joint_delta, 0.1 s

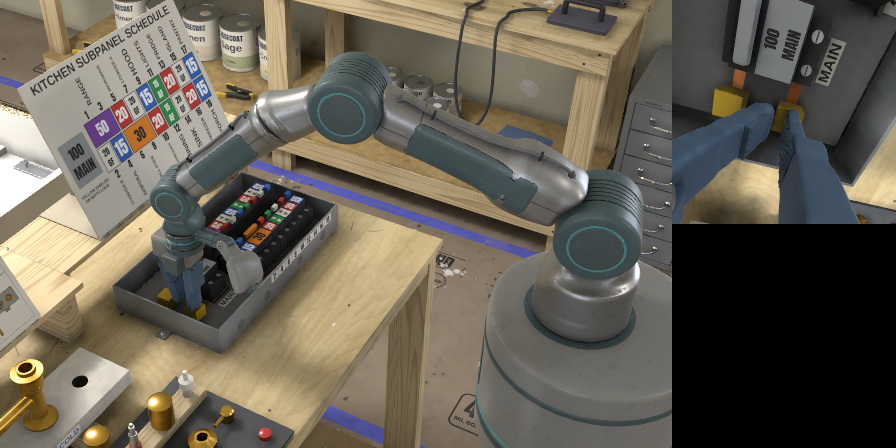R joints -13 62 71 0 46 -76, 691 158 913, 1 0 -100, -100 0 -1, 13. Torso joints 313. Base. Camera -150 1102 2065, 39 -68 -62, -87 -49 0

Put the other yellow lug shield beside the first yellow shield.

R500502502500496500500 B500500500
